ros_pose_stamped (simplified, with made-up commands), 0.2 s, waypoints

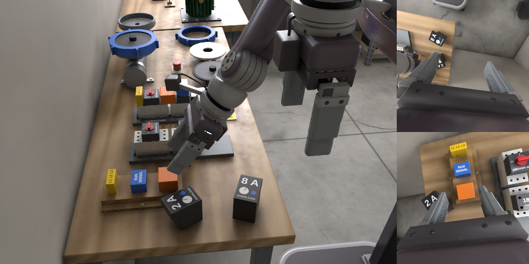R 534 12 104, 58 1 -82, -1 -100 -2, 65. L 363 199 314, 0 0 -100, 0 100 0, 94. Base. Camera 522 557 590, -5 -78 -62, -100 8 -3
right_pose: {position: {x: 0.5336, y: 0.0120, z: 0.1038}, orientation: {x: -0.953, y: 0.007, z: -0.303, w: 0.008}}
right_gripper: {position: 0.0648}
left_pose: {position: {x: 0.3631, y: 0.1986, z: 0.3143}, orientation: {x: 0.000, y: -1.000, z: 0.000, w: 0.001}}
left_gripper: {position: 0.0940}
base: {forward: 0.0000, left: 0.0000, turn_left: 0.000}

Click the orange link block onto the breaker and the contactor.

right_pose: {position: {x: 0.5486, y: 0.0081, z: 0.0798}, orientation: {x: -0.953, y: 0.007, z: -0.303, w: 0.008}}
left_pose: {position: {x: 0.3639, y: 0.1986, z: 0.3139}, orientation: {x: 0.000, y: -1.000, z: 0.000, w: 0.001}}
base: {forward: 0.0000, left: 0.0001, turn_left: 0.000}
